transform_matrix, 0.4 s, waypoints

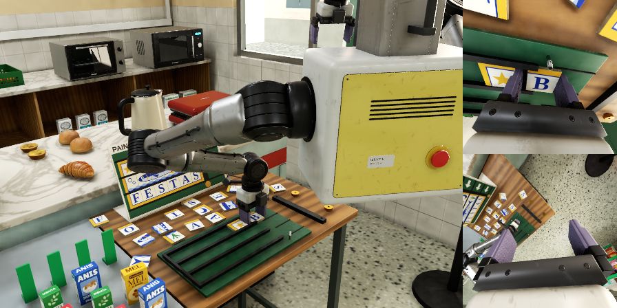R 507 -59 544, 20 0 -98, 0 -100 0, 94. L 352 208 25, 0 0 -100, 57 -82 0, 57. Base. Camera -724 388 697, 92 -10 -39, -12 -99 -2
right matrix: 0.979 0.001 0.205 0.507 0.001 -1.000 0.001 -0.059 0.205 -0.001 -0.979 0.544; gripper: 0.094
left matrix: 0.822 0.570 0.000 0.352 0.570 -0.822 -0.001 0.208 -0.001 0.001 -1.000 0.025; gripper: 0.057
base: 0.000 0.000 0.000

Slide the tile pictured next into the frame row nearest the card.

right matrix: 0.979 0.001 0.205 0.507 0.001 -1.000 0.000 -0.060 0.205 0.000 -0.979 0.544
left matrix: 0.821 0.570 -0.001 0.351 0.570 -0.821 -0.001 0.210 -0.002 0.000 -1.000 0.025
